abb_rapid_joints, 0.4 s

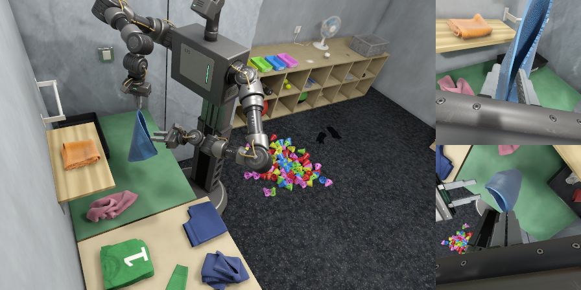R joints 121 7 -105 108 -70 26 160, 450 -43 1273, 0 0 -100, 53 -85 0, 1. L joints 54 49 -98 130 12 -22 52, 435 49 1140, 46 -85 -26, -88 -48 0, 28. Torso joints 935. Base. Camera 1062 803 2058, -61 -39 -69, -64 75 15
T_ROB_R: MoveAbsJ [120.9,7.1,-104.7,108.1,-69.9,25.8,159.6], vmax, fine, tool0;
T_ROB_R: g_MoveTo 1.2;
T_ROB_L: MoveAbsJ [54.0,48.7,-98.3,130.0,12.5,-22.4,51.6], vmax, fine, tool0;
T_ROB_L: g_MoveTo 28.2;
Set_torso [935.3];
Set_base [0.0,0.0,0.0];

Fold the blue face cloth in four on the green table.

T_ROB_R: MoveAbsJ [120.9,7.1,-104.7,108.1,-69.9,25.8,159.5], vmax, fine, tool0;
T_ROB_R: g_MoveTo 0.0;
T_ROB_L: MoveAbsJ [53.9,46.3,-97.9,128.2,12.4,-23.2,52.0], vmax, fine, tool0;
